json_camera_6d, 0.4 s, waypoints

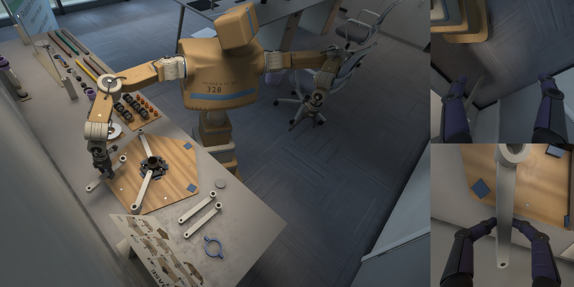R -509 142 1084, -21 61 76, 84 52 -18, 19, tips 0 -16 145, 0 20 145. L 480 -86 1284, -9 64 76, 96 -13 23, 126, tips 0 75 146, 0 -74 147. Base. Camera 1067, 9 -64 -76
{"right": {"position": [-0.509, 0.142, 1.084], "rotation": [0.506, -0.599, 0.620, 0.836, 0.519, -0.180], "gripper": 0.019, "thumb": [0.000, -0.016, 0.145], "index": [0.000, 0.020, 0.145]}, "left": {"position": [0.480, -0.086, 1.284], "rotation": [-0.250, -0.759, 0.601, 0.964, -0.135, 0.230], "gripper": 0.126, "thumb": [0.000, 0.075, 0.146], "index": [0.000, -0.074, 0.147]}, "base": [0.000, 0.000, 0.000]}

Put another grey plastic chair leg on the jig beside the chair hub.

{"right": {"position": [-0.494, 0.121, 1.102], "rotation": [-0.148, -0.835, 0.530, 0.972, -0.022, 0.235], "gripper": 0.005, "thumb": [0.000, 0.017, 0.125], "index": [0.000, -0.027, 0.114]}, "left": {"position": [0.479, -0.087, 1.284], "rotation": [-0.250, -0.758, 0.603, 0.964, -0.135, 0.230], "gripper": 0.126, "thumb": [0.000, 0.075, 0.146], "index": [0.000, -0.074, 0.147]}, "base": [0.000, 0.000, 0.000]}
